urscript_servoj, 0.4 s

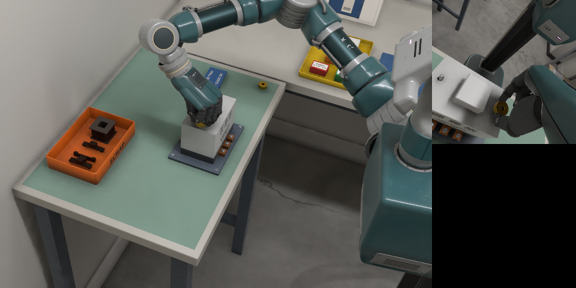R joints 118 38 -117 84 141 -106 -126, 470 -171 122, 1 -1 -100, -98 21 -1, 9, tips 14 28 124, 16 62 124, 6 43 68, -10 40 60, -21 40 54. Torso joints 527. Base. Camera 294 740 977, 11 -70 -71, -97 -22 7
servoj([2.0519, 0.6657, -2.0441, 1.4647, 2.4550, -1.8562, -2.2001])
rq_move(231)
set_thumb([0.014, 0.028, 0.124])
set_index([0.016, 0.062, 0.124])
set_middle([0.006, 0.043, 0.068])
set_ring([-0.010, 0.040, 0.060])
set_little([-0.021, 0.040, 0.054])
set_torso([0.527])
set_base([0.000, 0.000, 0.0000])

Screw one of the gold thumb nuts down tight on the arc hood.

servoj([2.0957, 0.9360, -2.0303, 1.6471, 2.4982, -1.3988, -1.4173])
rq_move(255)
set_thumb([0.016, 0.047, 0.118])
set_index([0.018, 0.049, 0.120])
set_middle([0.006, 0.043, 0.063])
set_ring([-0.010, 0.041, 0.057])
set_little([-0.022, 0.041, 0.051])
set_base([0.000, 0.000, -0.0001])
